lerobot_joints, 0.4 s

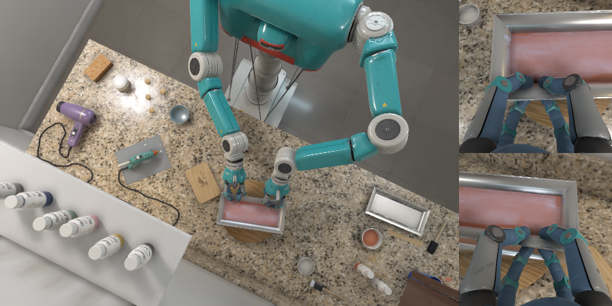R joints 66 -8 -37 46 9 -46 170, 660 124 130, 76 36 -54, -5 -80 -60, 19, tips 0 -18 122, 15 0 123, 0 14 122, -12 0 122. L joints 93 50 -105 93 -128 58 53, 622 258 131, 64 19 -74, 70 -54 47, 16, tips 0 14 121, 13 0 122, 0 -16 121, -15 0 122. Torso joints 548. Camera 624 88 1173, -10 -5 -99, -44 90 0
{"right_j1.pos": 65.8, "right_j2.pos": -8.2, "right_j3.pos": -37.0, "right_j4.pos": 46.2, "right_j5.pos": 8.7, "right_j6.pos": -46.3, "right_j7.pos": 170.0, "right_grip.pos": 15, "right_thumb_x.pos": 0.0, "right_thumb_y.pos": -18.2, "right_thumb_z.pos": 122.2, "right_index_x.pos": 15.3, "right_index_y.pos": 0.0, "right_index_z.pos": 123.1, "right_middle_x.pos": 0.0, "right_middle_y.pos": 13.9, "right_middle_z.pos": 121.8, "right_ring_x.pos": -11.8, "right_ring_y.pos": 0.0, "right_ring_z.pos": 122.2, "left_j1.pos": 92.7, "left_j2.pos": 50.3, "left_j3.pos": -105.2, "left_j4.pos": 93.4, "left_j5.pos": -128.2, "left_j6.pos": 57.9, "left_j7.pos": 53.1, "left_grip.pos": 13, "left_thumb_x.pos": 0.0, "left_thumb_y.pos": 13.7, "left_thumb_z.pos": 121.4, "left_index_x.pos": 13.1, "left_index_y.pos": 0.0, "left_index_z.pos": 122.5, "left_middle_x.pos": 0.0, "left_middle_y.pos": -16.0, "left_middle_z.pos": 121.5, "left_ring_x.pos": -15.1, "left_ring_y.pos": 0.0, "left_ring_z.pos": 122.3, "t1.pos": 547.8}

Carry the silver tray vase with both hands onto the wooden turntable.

{"right_j1.pos": 65.6, "right_j2.pos": -8.1, "right_j3.pos": -37.1, "right_j4.pos": 46.5, "right_j5.pos": 8.5, "right_j6.pos": -46.1, "right_j7.pos": 169.9, "right_grip.pos": 24, "right_thumb_x.pos": 0.0, "right_thumb_y.pos": -25.7, "right_thumb_z.pos": 122.2, "right_index_x.pos": 23.8, "right_index_y.pos": 0.0, "right_index_z.pos": 122.8, "right_middle_x.pos": 0.0, "right_middle_y.pos": 22.0, "right_middle_z.pos": 122.1, "right_ring_x.pos": -21.0, "right_ring_y.pos": 0.0, "right_ring_z.pos": 122.3, "left_j1.pos": 92.8, "left_j2.pos": 50.2, "left_j3.pos": -105.2, "left_j4.pos": 93.4, "left_j5.pos": -128.1, "left_j6.pos": 57.9, "left_j7.pos": 52.9, "left_grip.pos": 22, "left_thumb_x.pos": 0.0, "left_thumb_y.pos": 21.0, "left_thumb_z.pos": 121.3, "left_index_x.pos": 21.4, "left_index_y.pos": 0.0, "left_index_z.pos": 122.5, "left_middle_x.pos": 0.0, "left_middle_y.pos": -23.0, "left_middle_z.pos": 121.7, "left_ring_x.pos": -22.6, "left_ring_y.pos": 0.0, "left_ring_z.pos": 122.4, "t1.pos": 547.8}
